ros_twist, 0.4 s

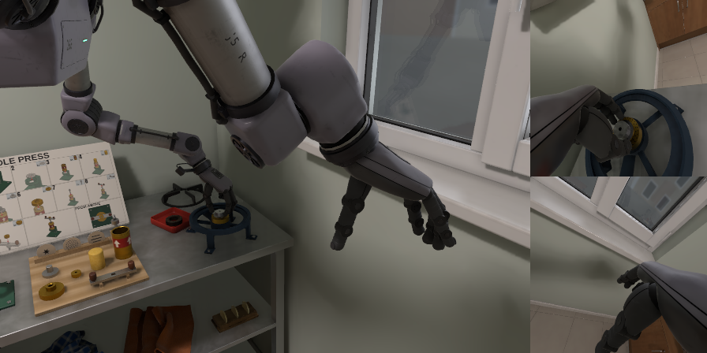R 487 -386 411, 0 0 -100, 100 0 0, 96, tips 15 -12 123, 26 105 124, 5 106 125, -16 106 122, -40 102 103. L 339 382 90, -2 0 -100, -86 52 1, 36, tips 15 -21 124, 23 -72 125, 5 -72 125, -11 -41 63, -27 -38 57. Base. Camera 253 -793 674, 19 91 -37, 98 -21 -1

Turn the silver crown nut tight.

right_twist: {linear: {x: 0.000, y: 0.000, z: 0.000}, angular: {x: 0.00, y: 0.00, z: 0.00}}
right_gripper: {position: 0.096}
right_thumb: {thumb_x: 0.000, thumb_y: 0.000, thumb_z: 0.000}
right_index: {index_x: 0.000, index_y: 0.000, index_z: 0.000}
right_middle: {middle_x: 0.000, middle_y: 0.000, middle_z: 0.000}
right_ring: {ring_x: 0.000, ring_y: 0.000, ring_z: 0.000}
right_little: {little_x: 0.000, little_y: 0.000, little_z: 0.000}
left_twist: {linear: {x: 0.003, y: 0.000, z: 0.000}, angular: {x: 0.01, y: 0.00, z: 1.72}}
left_gripper: {position: 0.036}
left_thumb: {thumb_x: 0.000, thumb_y: 0.000, thumb_z: 0.000}
left_index: {index_x: 0.000, index_y: 0.000, index_z: 0.000}
left_middle: {middle_x: 0.000, middle_y: 0.000, middle_z: 0.000}
left_ring: {ring_x: 0.000, ring_y: 0.001, ring_z: 0.003}
left_little: {little_x: 0.000, little_y: 0.001, little_z: 0.003}
cmd_vel: {linear: {x: 0.000, y: 0.000}, angular: {z: 0.000}}
